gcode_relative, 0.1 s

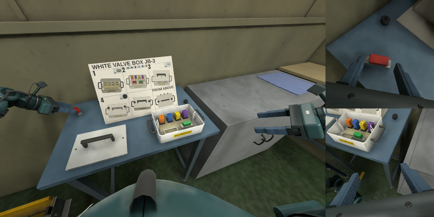R 330 -393 149, 55 53 -65, 70 -71 1, 79. L 613 433 56, 48 -50 -72, -72 -69 0, 58. Base. Head -7 41. Camera 113 -10 444, 75 -9 -66, -12 -99 0

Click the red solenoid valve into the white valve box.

T2 G91 G1 X2.8 Y-2.8 Z-4.5
